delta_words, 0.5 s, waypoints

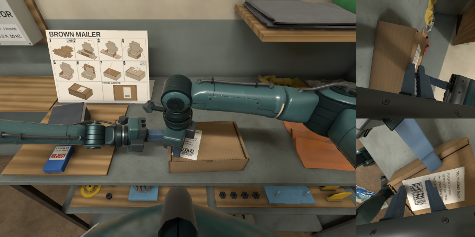R 1 425 296, 1 100 6, 25 -6 97, 36. L -34 425 340, 94 25 21, 25 -97 2, 5. Base. Head 0 46. Camera 514, 0 72 70, 100 0 0

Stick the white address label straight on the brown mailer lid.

R left 2 down 9 near 5 ccw 1 L left 1 down 9 tipnear 1 tipleft 1 open 3 B500500500 E501500
